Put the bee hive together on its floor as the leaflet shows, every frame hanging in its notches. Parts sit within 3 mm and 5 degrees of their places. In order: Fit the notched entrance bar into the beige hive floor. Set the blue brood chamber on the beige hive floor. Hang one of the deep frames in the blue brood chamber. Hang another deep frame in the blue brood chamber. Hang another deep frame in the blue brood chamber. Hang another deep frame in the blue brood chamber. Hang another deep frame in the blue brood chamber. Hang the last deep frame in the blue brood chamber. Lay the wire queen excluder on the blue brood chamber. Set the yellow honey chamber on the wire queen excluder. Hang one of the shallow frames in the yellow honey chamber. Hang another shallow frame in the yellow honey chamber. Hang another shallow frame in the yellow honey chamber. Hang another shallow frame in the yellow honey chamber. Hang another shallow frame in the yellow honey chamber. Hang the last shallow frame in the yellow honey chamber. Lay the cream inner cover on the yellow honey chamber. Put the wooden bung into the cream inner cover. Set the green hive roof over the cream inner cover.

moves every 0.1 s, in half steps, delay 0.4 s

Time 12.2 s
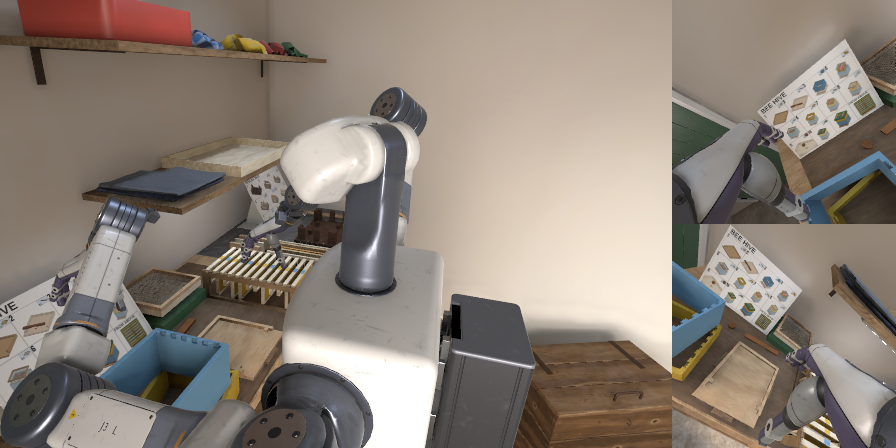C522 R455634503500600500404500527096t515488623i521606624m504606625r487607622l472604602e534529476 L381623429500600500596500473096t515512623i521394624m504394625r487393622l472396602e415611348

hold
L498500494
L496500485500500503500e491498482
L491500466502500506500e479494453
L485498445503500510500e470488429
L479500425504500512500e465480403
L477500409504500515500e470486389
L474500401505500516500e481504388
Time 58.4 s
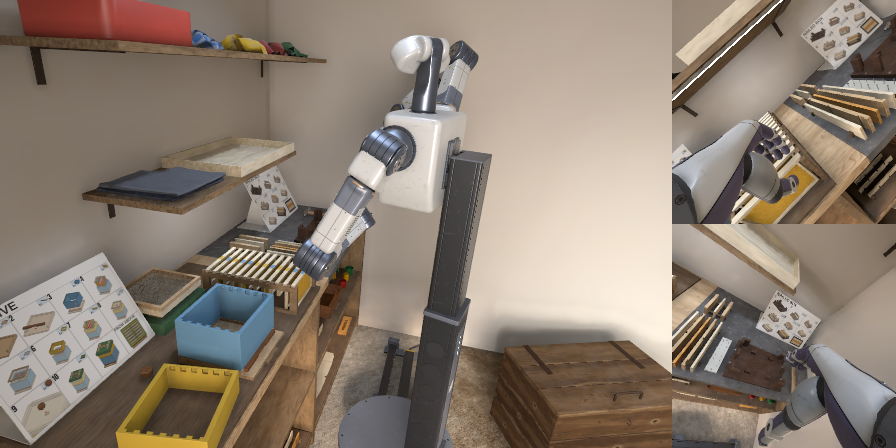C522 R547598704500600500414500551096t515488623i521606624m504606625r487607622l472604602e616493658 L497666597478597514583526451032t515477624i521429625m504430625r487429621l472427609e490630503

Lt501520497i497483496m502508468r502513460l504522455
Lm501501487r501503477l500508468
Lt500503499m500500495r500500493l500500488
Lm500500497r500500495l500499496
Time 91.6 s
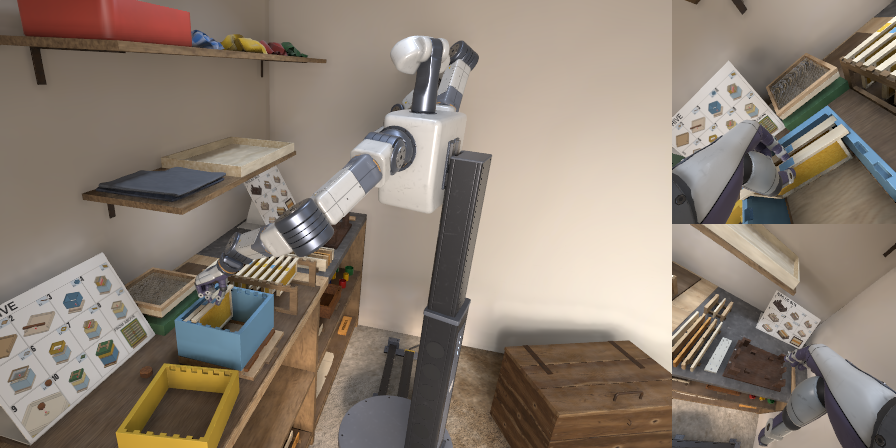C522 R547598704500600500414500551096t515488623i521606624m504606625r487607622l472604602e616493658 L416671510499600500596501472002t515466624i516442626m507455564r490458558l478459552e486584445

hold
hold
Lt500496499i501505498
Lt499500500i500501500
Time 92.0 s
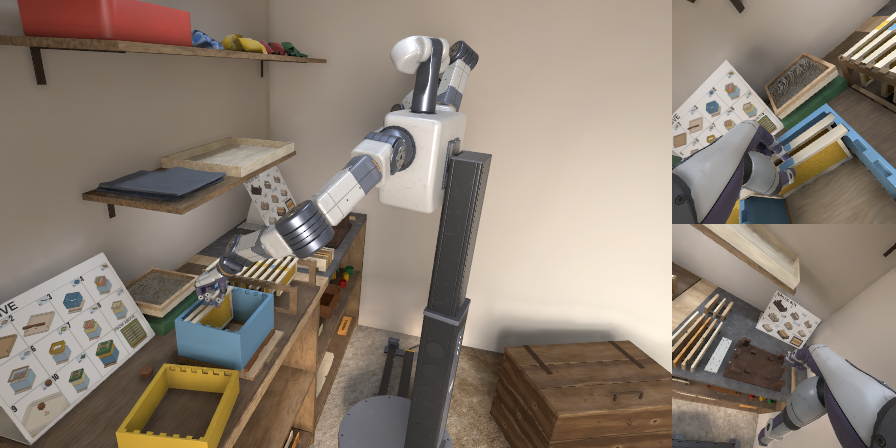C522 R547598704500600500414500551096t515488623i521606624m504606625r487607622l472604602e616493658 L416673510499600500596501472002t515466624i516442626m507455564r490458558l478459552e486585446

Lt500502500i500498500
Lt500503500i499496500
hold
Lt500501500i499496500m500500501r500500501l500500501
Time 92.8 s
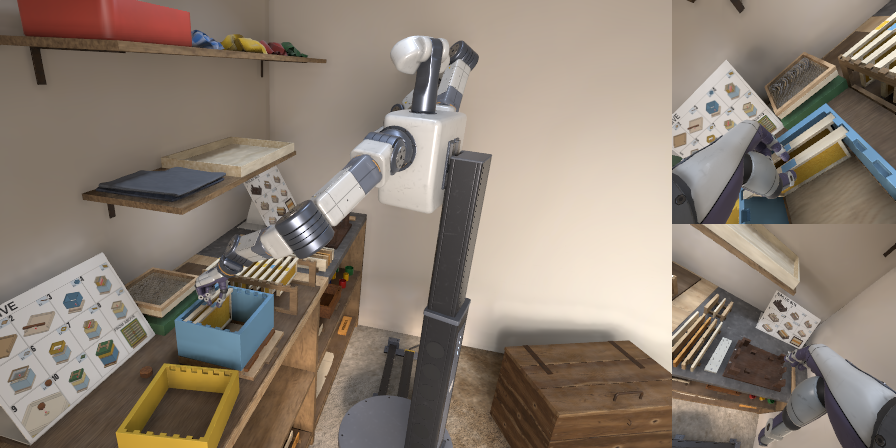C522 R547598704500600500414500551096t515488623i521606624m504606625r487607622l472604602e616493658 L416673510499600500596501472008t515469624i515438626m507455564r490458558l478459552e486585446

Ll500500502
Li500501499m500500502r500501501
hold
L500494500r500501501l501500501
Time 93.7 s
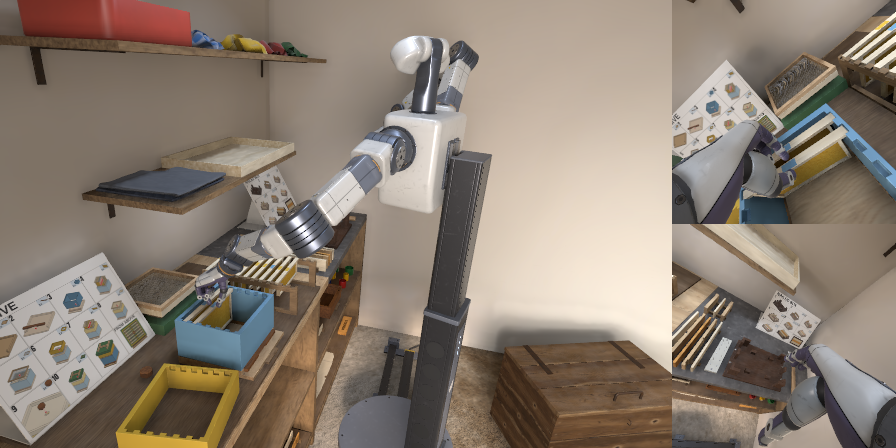C522 R547598704500600500414500551096t515488623i521606624m504606625r487607622l472604602e616493658 L416672510499600500596501472007t515468624i515438625m507455569r490459563l478459556e486585445

L534476583r500501501
L540490593m500501501
L542500599500498500500l501501501
L542506599m500501501
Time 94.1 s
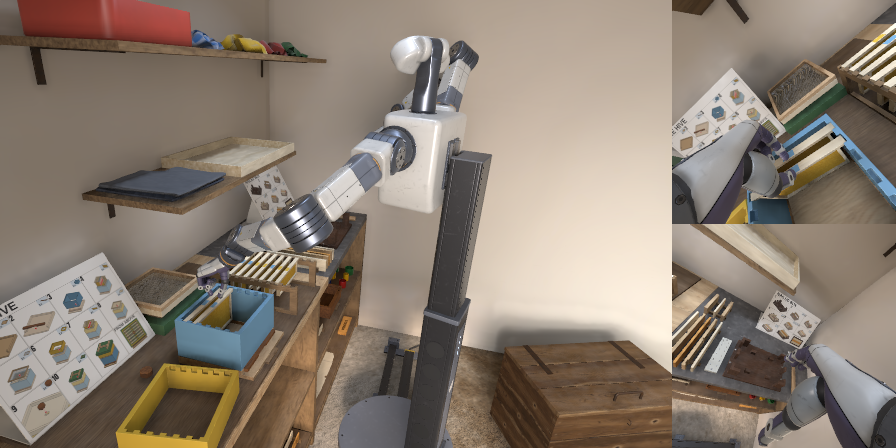C522 R547598704500600500414500551096t515488623i521606624m504606625r487607622l472604602e616493658 L418665514499600500596501472007t515468624i515438625m506455571r490459565l478459558e485582445

L543508601m500501501e492576567
L543508601
L543510601499500498500m500500501
L545512600
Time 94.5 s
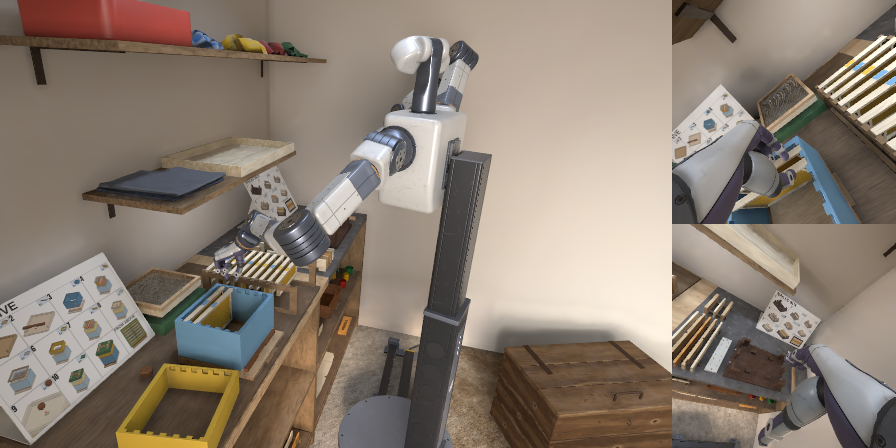C522 R547598704500600500414500551096t515488623i521606624m504606625r487607622l472604602e616493658 L426662533499600500596501472006t515468624i515438625m506456573r490460566l479461559e484595452

L543512598
L542516596
L541520595e506542589
L539526589500498500500e508534585
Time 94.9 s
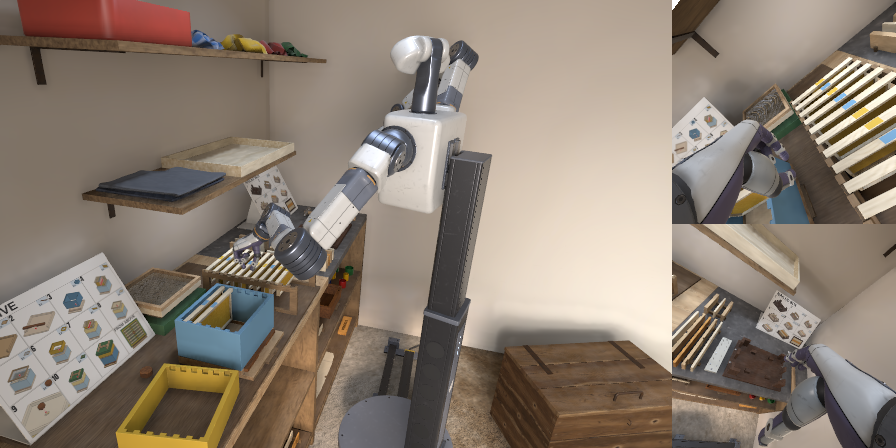C522 R547598704500600500414500551096t515488623i521606624m504606625r487607622l472604602e616493658 L435664555500600500596500473006t515468624i515438625m506457574r490460566l479461559e483611468

L531530572e511526570
L521532550
L512530526
L505524509
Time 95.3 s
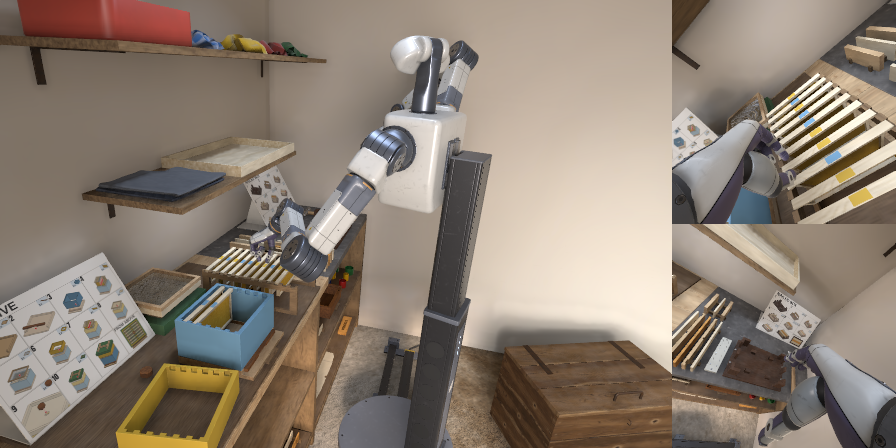C522 R547598704500600500414500551096t515488623i521606624m504606625r487607622l472604602e616493658 L444667576500600499596500473006t515468624i515438625m506456574r490460566l479461559e484623487

L501518502
hold
hold
hold
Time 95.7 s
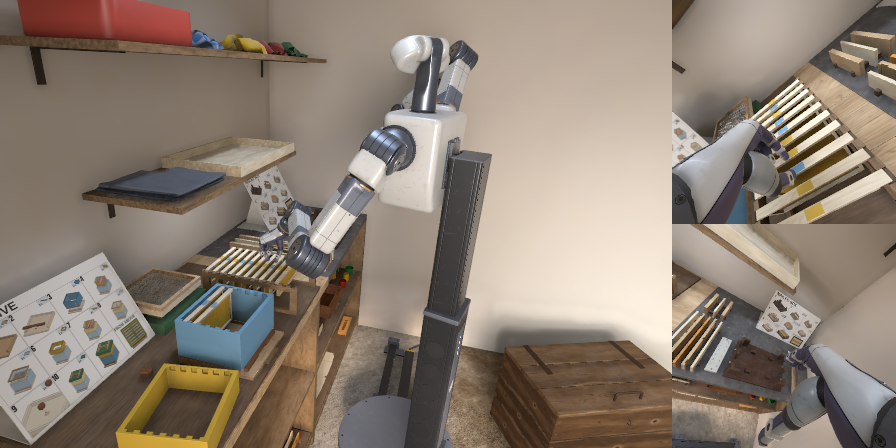C522 R547598705500600500414500551096t515488623i521606624m504606625r487607622l472604602e616493658 L449674588500600499597500474006t515468624i515438625m506456574r490460566l479461559e486627498

L500506497
L502512496502502499500
L502516496
L500516497
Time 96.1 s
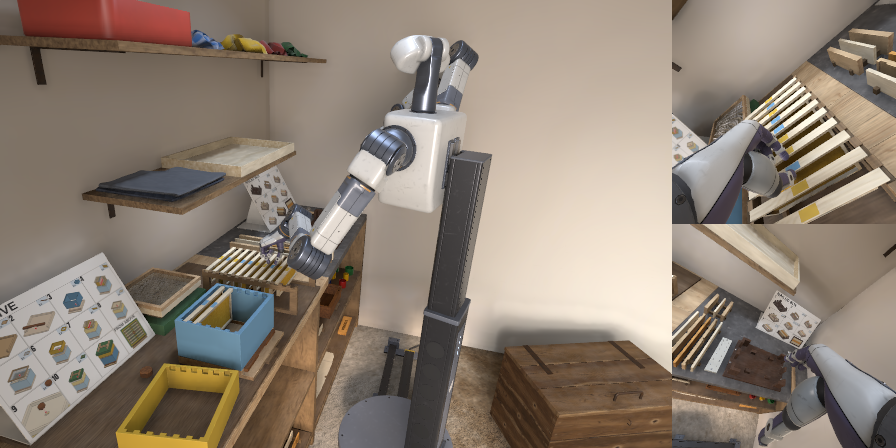C522 R547598704500600500414500551096t515488623i521606624m504606625r487607622l472604602e616493658 L449676588500600499596500474006t515468624i515438625m506456574r490460566l479461559e487627499

L500516500
L498514501
Lt500501500
hold
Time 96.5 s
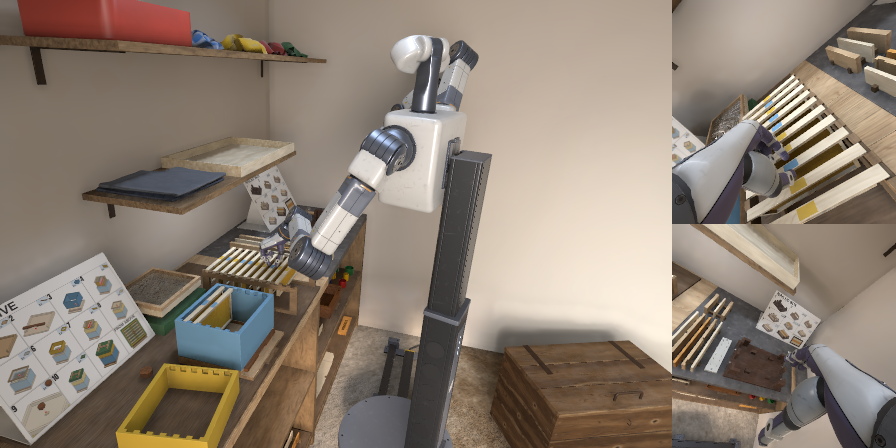C522 R547598704500600500414500551096t515488623i521606624m504606625r487607622l472604602e616493658 L449678588500600500596500473006t515468624i515438625m506456574r490460566l479461559e487628498

L500502500t500496500i500502501
hold
Li500503500
Lt500499499i500502499
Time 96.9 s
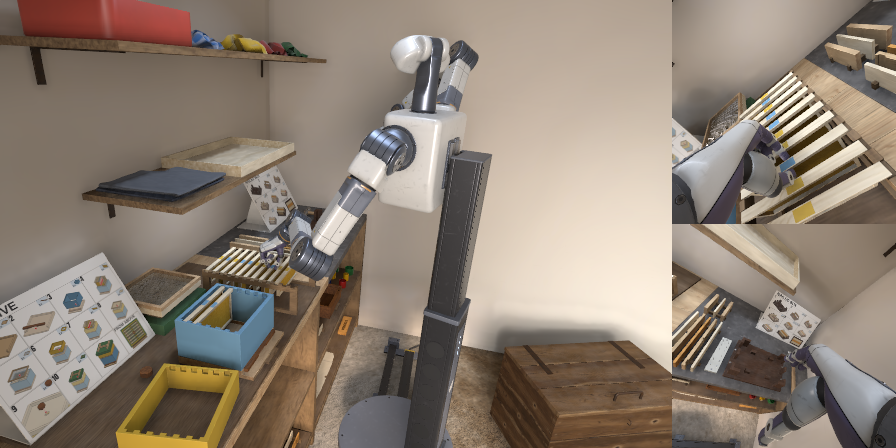C522 R547598704500600500414500551096t515488623i521606624m504606625r487607622l472604602e616493658 L449681587500600500596500473005t515467624i516439625m506456574r490460566l479461559e488628498

Lt501495498i501506498m500500498r500499499l500500499
Lt501493498i501507498m500500497r500500497l500500497
Ll501500497
Lm500500497r500500497
Lm500500497r500500497l501499498
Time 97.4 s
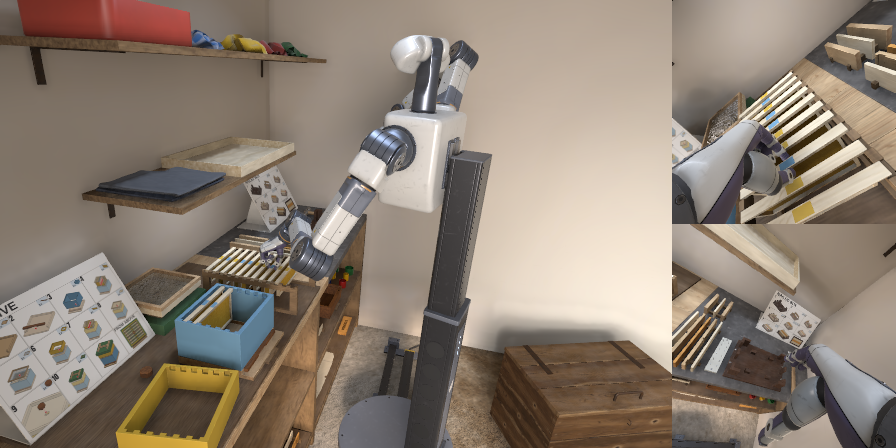C522 R547598704500600500414500551096t515488623i521606624m504606625r487607622l472604602e616493658 L449681587500600500596500473003t515466624i515440625m506456574r490460566l479461559e488628498

Lm500500497l500500498
Lm500500497r500500497l500500498
L500498500m500500497l500500498
L500488500
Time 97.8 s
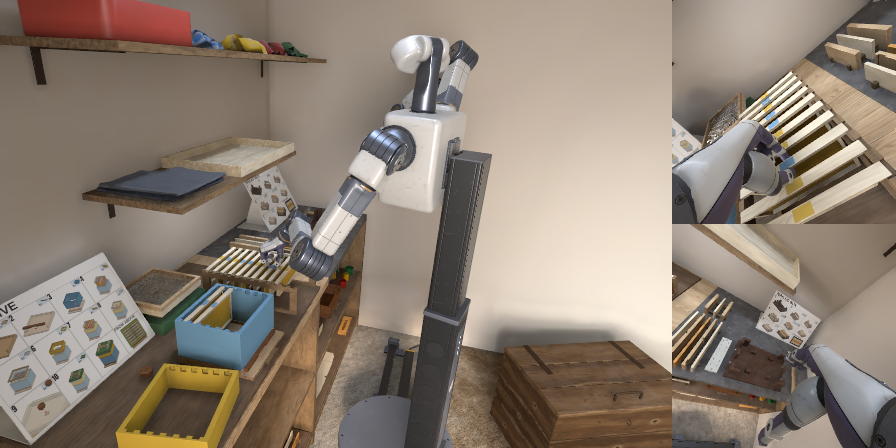C522 R547598704500600500414500551096t515488623i521606624m504606625r487607622l472604602e616493658 L449681587500600500596500473002t515465624i516440625m506456571r490460563l479461556e488628498

L500474500m500500497r500499498l500499499
L500452500
L500430500e479488499
L500412500r500499499l500499499e473484501
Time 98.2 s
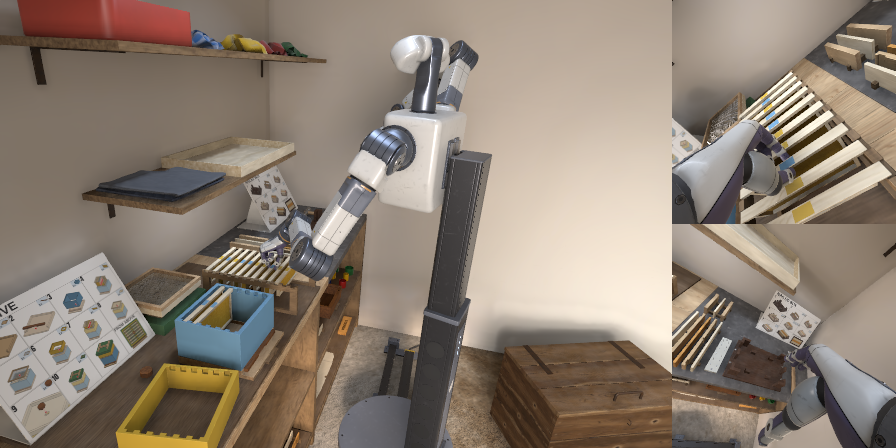C522 R547598704500600500414500551096t515488623i521606624m504606625r487607622l472604602e616493658 L449681587501600500596500473002t515465624i516440625m506456567r490460560l479461554e488628498

L500406500e474484505
L497414492e475484504
L495430484e479484493
L486440460e482478471
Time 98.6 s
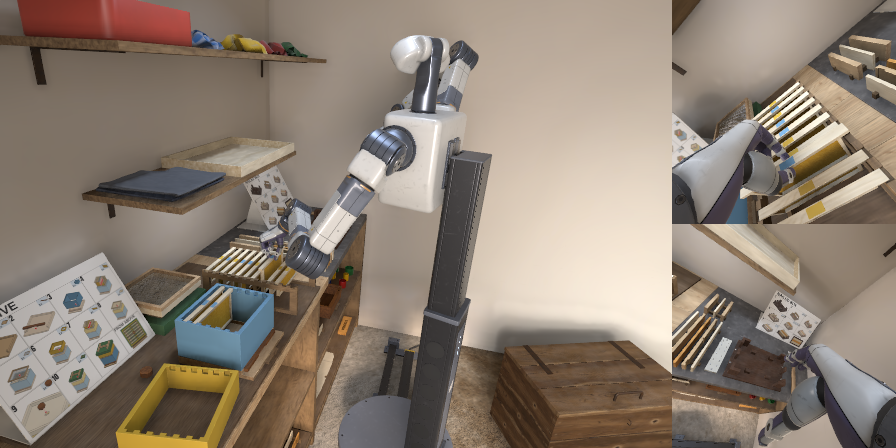C522 R547598704500600500414500551096t515488623i521606624m504606625r487607622l472604602e616493658 L449669587500600500596500473002t515465624i516440625m506456565r490459558l478460553e486627498

L477446434e484470444
L468458411e489464417
L467472399e497458401
L466482395e506448394
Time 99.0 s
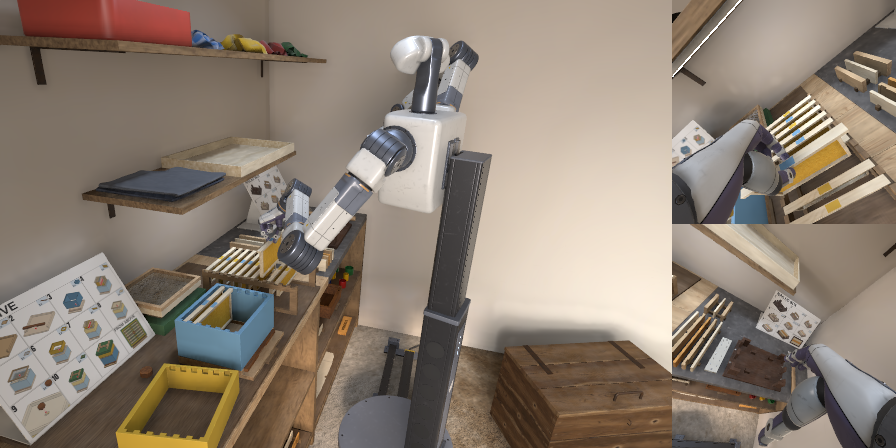C522 R547598705500600500414500551096t515488623i521606624m504606625r487607622l472604602e616493658 L449651585500600500596500473002t515465624i516440625m506456565r490459558l478459552e481623497

L465486396e512440395
L463490394e516428394
L465494396
L463494394
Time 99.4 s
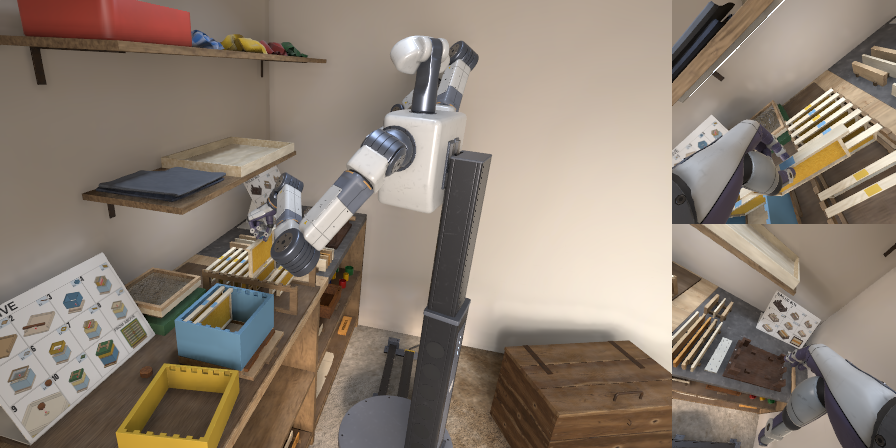C522 R547598704500600500414500551096t515488623i521606624m504606625r487607622l472604602e617493658 L442643566500600500596500473002t515465624i516440625m506456565r490459558l478459552e479616481

L462496393
L463498394
L465498396
L468502406500502500500
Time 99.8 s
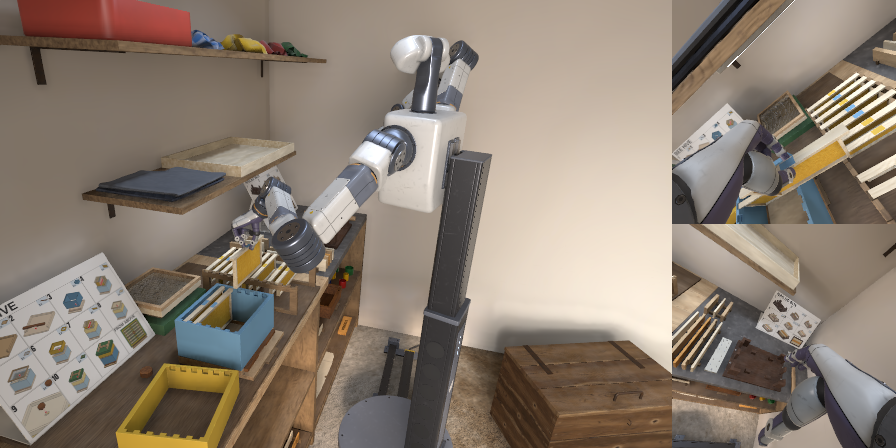C522 R547598704500600500414500551096t515488623i521606624m504606625r487607622l472604602e616493658 L434641543500600500596500473002t515465624i516440625m506456565r490459558l478459552e482601458

L469508418
L477510442
L487510467
L494506482
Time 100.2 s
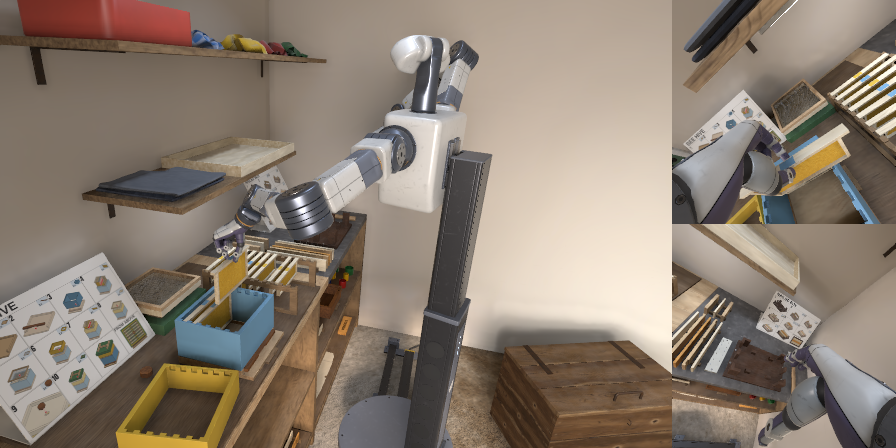C522 R547598704500600500414500551096t515488623i521606624m504606625r487607622l472604602e616493658 L428641522500600500596500473002t515465624i516440625m506456565r490459558l478459552e486573442

L499502493
hold
hold
L503510500
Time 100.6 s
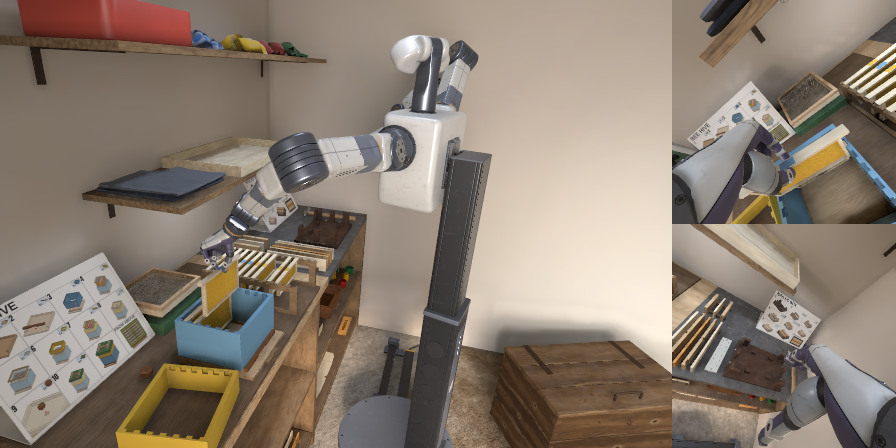C522 R547598705500600500414500551096t515488623i521606624m504606625r487607622l472604602e616493658 L423644509501600500596499472002t515465624i516440625m506456565r490459558l478459552e483550442

L504526499
L503550498
L500570497
L499582498e525614496
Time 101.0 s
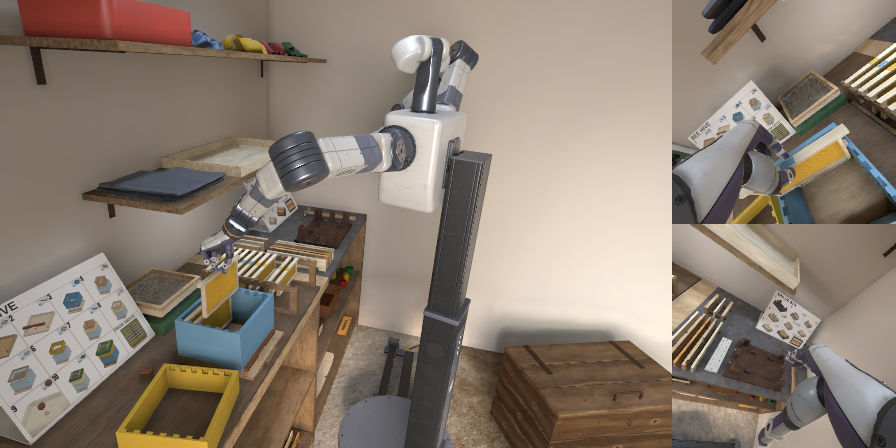C522 R547598704500600500414500551096t515488623i521606624m504606625r487607622l472604602e616493658 L423644508500600500596500472002t515465624i516440625m506456565r490459558l478459552e483549442

L500582500e524600502
L501566502e516574508
L501548502e512552509
L500530503e508532507
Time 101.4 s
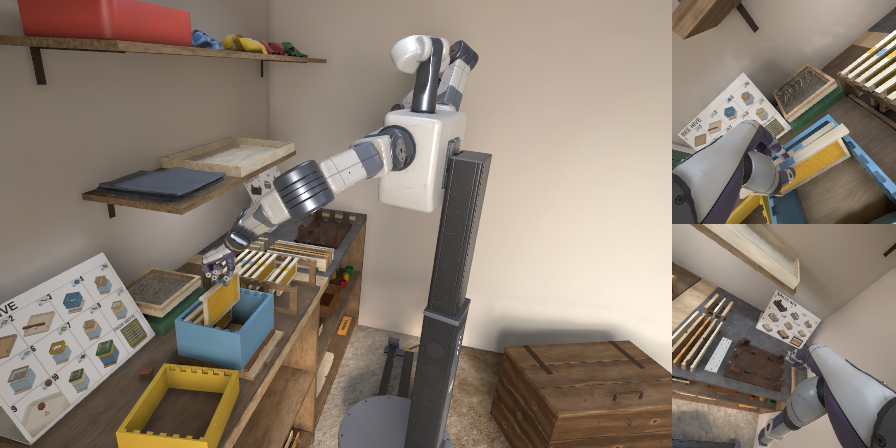C522 R547598704500600500414500551096t515488623i521606624m504606625r487607622l472604602e616493658 L424656508501600500596499472002t515465624i516440625m506456565r490459558l478459552e485563440

L500522500
hold
hold
L500500500
